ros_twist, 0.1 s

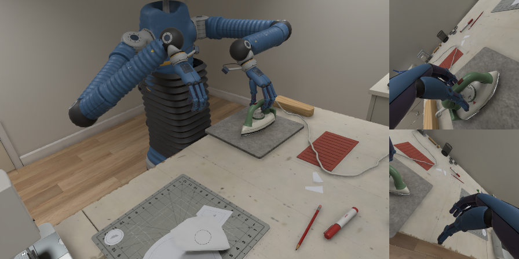R 688 -407 195, -6 1 -100, 98 -21 -6, 60, tips 15 4 143, 23 79 142, 6 79 142, -11 80 137. L 775 -140 105, 0 0 -100, -100 1 0, 46, tips 15 -11 144, 23 -72 142, 6 -72 142, -10 -73 138. Camera 1404 -1000 628, -67 54 -51, 67 73 -10

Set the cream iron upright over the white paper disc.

right_twist: {linear: {x: 0.000, y: 0.000, z: 0.000}, angular: {x: 0.00, y: 0.00, z: 0.00}}
right_gripper: {position: 0.060}
right_thumb: {thumb_x: 0.000, thumb_y: 0.000, thumb_z: 0.000}
right_index: {index_x: 0.000, index_y: 0.000, index_z: 0.000}
right_middle: {middle_x: 0.000, middle_y: 0.000, middle_z: 0.000}
right_ring: {ring_x: 0.000, ring_y: 0.000, ring_z: 0.000}
left_twist: {linear: {x: -0.001, y: 0.004, z: 0.104}, angular: {x: 0.00, y: 0.00, z: 0.00}}
left_gripper: {position: 0.053}
left_thumb: {thumb_x: 0.001, thumb_y: 0.035, thumb_z: -0.005}
left_index: {index_x: 0.000, index_y: -0.031, index_z: 0.000}
left_middle: {middle_x: 0.000, middle_y: -0.036, middle_z: 0.000}
left_ring: {ring_x: 0.000, ring_y: -0.036, ring_z: 0.000}
